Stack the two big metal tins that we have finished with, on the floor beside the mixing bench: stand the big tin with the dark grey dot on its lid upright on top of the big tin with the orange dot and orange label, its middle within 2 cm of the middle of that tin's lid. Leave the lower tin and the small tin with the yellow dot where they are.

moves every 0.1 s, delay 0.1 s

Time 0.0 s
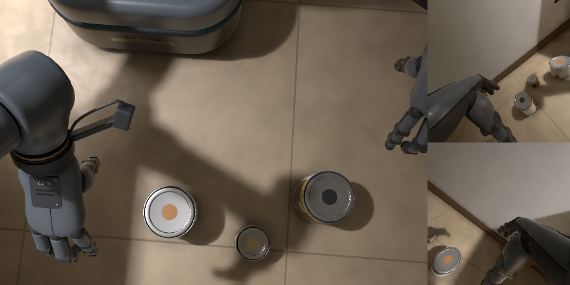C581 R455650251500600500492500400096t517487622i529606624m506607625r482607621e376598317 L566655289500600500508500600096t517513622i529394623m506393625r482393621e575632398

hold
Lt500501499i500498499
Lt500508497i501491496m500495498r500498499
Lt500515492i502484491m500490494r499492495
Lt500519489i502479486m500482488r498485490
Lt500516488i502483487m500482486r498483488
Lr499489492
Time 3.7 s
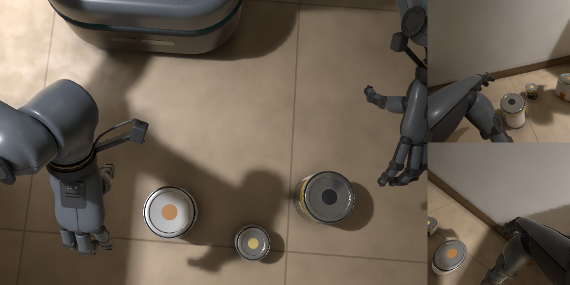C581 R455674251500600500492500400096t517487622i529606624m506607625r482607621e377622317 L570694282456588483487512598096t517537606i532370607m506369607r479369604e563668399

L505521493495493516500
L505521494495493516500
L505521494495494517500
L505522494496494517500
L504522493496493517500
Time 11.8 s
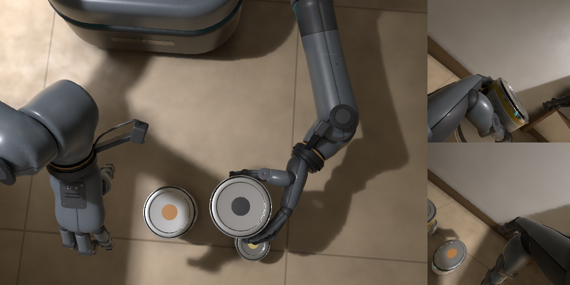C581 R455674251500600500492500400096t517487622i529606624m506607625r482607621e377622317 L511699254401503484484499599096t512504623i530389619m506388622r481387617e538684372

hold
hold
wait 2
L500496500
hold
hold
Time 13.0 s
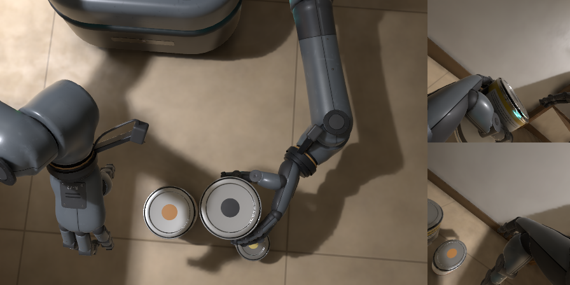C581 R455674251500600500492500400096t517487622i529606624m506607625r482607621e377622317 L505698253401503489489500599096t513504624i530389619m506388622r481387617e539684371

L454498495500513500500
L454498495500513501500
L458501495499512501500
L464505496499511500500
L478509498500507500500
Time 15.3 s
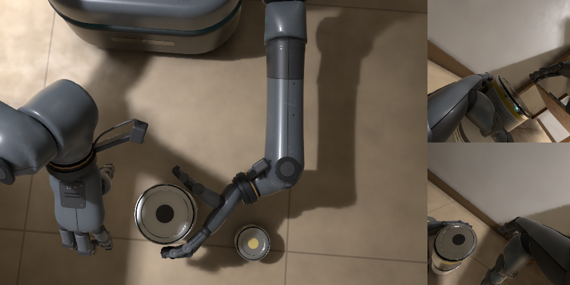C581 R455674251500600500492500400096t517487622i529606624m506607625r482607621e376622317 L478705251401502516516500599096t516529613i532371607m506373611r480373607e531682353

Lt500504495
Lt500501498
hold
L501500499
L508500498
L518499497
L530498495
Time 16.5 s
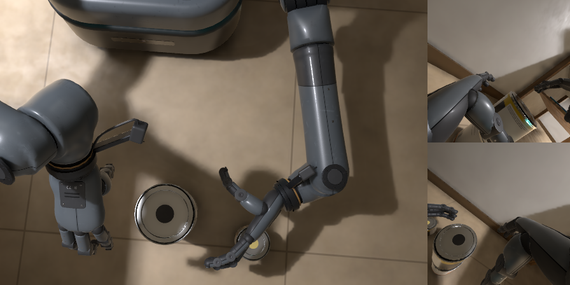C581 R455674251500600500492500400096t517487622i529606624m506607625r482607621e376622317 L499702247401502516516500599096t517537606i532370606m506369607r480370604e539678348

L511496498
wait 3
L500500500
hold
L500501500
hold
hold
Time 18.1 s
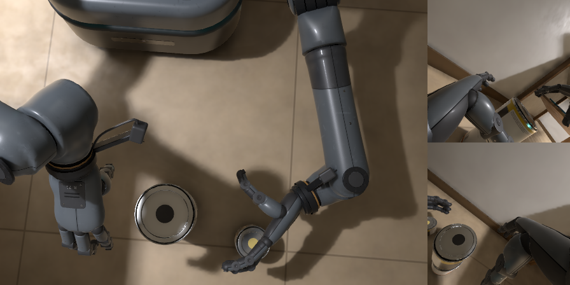C581 R455674251500600500492500400096t517487622i529606624m506607625r482607621e376622317 L505701246401502516516500599096t517537606i532370606m506369607r480370604e541676346

done
